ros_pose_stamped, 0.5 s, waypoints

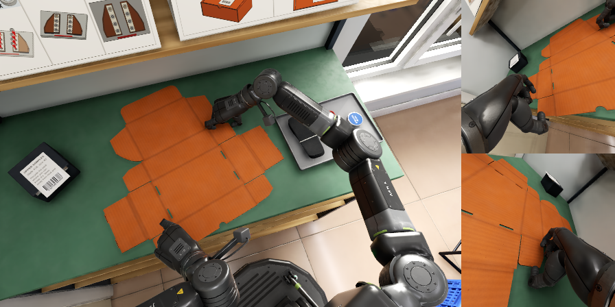R 653 -194 851, 6 12 -99, 40 91 13, 31, tips 15 15 107, 16 78 108, 6 43 74, -10 40 66, -22 39 60. L 423 103 944, 13 3 -99, -97 -21 -14, 29, tips 16 -16 107, 16 -78 108, 6 -44 74, -10 -40 66, -21 -39 59. Base. Camera 308 65 1652, 29 -26 -92, -61 -79 3
right_pose: {position: {x: 0.6526, y: -0.1940, z: 0.8506}, orientation: {x: 0.208, y: 0.976, z: 0.065, w: 0.017}}
right_gripper: {position: 0.0306}
right_thumb: {thumb_x: 0.0154, thumb_y: 0.0149, thumb_z: 0.1071}
right_index: {index_x: 0.0159, index_y: 0.0776, index_z: 0.1078}
right_middle: {middle_x: 0.0060, middle_y: 0.0433, middle_z: 0.0744}
right_ring: {ring_x: -0.0098, ring_y: 0.0403, ring_z: 0.0661}
right_little: {little_x: -0.0215, little_y: 0.0392, little_z: 0.0596}
left_pose: {position: {x: 0.4234, y: 0.1025, z: 0.9435}, orientation: {x: -0.777, y: 0.626, z: -0.042, w: 0.054}}
left_gripper: {position: 0.0293}
left_thumb: {thumb_x: 0.0160, thumb_y: -0.0163, thumb_z: 0.1068}
left_index: {index_x: 0.0159, index_y: -0.0776, index_z: 0.1077}
left_middle: {middle_x: 0.0061, middle_y: -0.0436, middle_z: 0.0742}
left_ring: {ring_x: -0.0096, ring_y: -0.0402, ring_z: 0.0660}
left_little: {little_x: -0.0215, little_y: -0.0390, little_z: 0.0595}
base: {forward: 0.0000, left: 0.0000, turn_left: 0.000}

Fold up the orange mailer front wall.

right_pose: {position: {x: 0.6512, y: -0.1859, z: 0.8527}, orientation: {x: 0.207, y: 0.976, z: 0.067, w: 0.016}}
right_gripper: {position: 0.0290}
right_thumb: {thumb_x: 0.0165, thumb_y: 0.0138, thumb_z: 0.1051}
right_index: {index_x: 0.0157, index_y: 0.0777, index_z: 0.1078}
right_middle: {middle_x: 0.0060, middle_y: 0.0433, middle_z: 0.0745}
right_ring: {ring_x: -0.0099, ring_y: 0.0407, ring_z: 0.0653}
right_little: {little_x: -0.0214, little_y: 0.0393, little_z: 0.0596}
left_pose: {position: {x: 0.4235, y: 0.1026, z: 0.9436}, orientation: {x: -0.776, y: 0.626, z: -0.042, w: 0.054}}
left_gripper: {position: 0.0290}
left_thumb: {thumb_x: 0.0161, thumb_y: -0.0161, thumb_z: 0.1073}
left_index: {index_x: 0.0157, index_y: -0.0778, index_z: 0.1077}
left_middle: {middle_x: 0.0060, middle_y: -0.0435, middle_z: 0.0735}
left_ring: {ring_x: -0.0097, ring_y: -0.0403, ring_z: 0.0654}
left_little: {little_x: -0.0207, little_y: -0.0387, little_z: 0.0593}
base: {forward: 0.0000, left: 0.0001, turn_left: 0.000}
